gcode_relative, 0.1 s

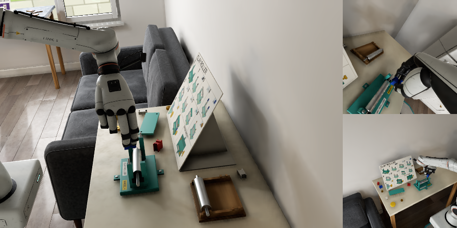R 531 -44 169, 0 -2 -100, 15 -99 2, 14, tips 22 49 176, 33 84 178, 9 84 177, -15 60 80, -31 59 72. Base. Camera 596 -1030 730, 6 89 -45, 99 -11 -8

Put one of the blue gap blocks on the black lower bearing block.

G91 G1 X5.3 Y-11.5 Z-4.2 A0.0 B-0.3 C-2.7 S0.3
